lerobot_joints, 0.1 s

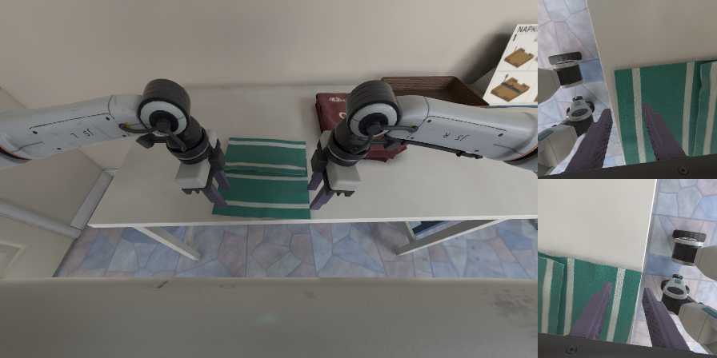R joints 78 42 -82 122 -96 89 -11, 368 -118 897, 0 10 -99, -100 1 0, 46. L joints 79 43 -83 121 -96 88 -13, 372 121 897, 0 -11 -99, 100 -1 0, 46. Torso joints 354. Base. Head 0 56. Camera 141 0 1311, 56 0 -83, 0 -100 0
{"right_j1.pos": 78.2, "right_j2.pos": 42.0, "right_j3.pos": -81.7, "right_j4.pos": 121.8, "right_j5.pos": -96.4, "right_j6.pos": 89.0, "right_j7.pos": -10.7, "right_grip.pos": 36, "left_j1.pos": 79.1, "left_j2.pos": 42.6, "left_j3.pos": -82.7, "left_j4.pos": 120.9, "left_j5.pos": -95.7, "left_j6.pos": 88.0, "left_j7.pos": -13.1, "left_grip.pos": 36, "t1.pos": 354.2, "forward.pos": 0.0, "left.pos": 0.0, "turn_left.pos": 0.0, "pan.pos": 0.0, "tilt.pos": 55.9}

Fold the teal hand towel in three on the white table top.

{"right_j1.pos": 77.2, "right_j2.pos": 41.5, "right_j3.pos": -82.5, "right_j4.pos": 121.3, "right_j5.pos": -97.9, "right_j6.pos": 88.2, "right_j7.pos": -10.7, "right_grip.pos": 36, "left_j1.pos": 77.9, "left_j2.pos": 43.7, "left_j3.pos": -83.3, "left_j4.pos": 120.6, "left_j5.pos": -96.9, "left_j6.pos": 87.0, "left_j7.pos": -14.5, "left_grip.pos": 36, "t1.pos": 354.1, "forward.pos": 0.0, "left.pos": 0.0, "turn_left.pos": 0.0, "pan.pos": 0.0, "tilt.pos": 55.9}
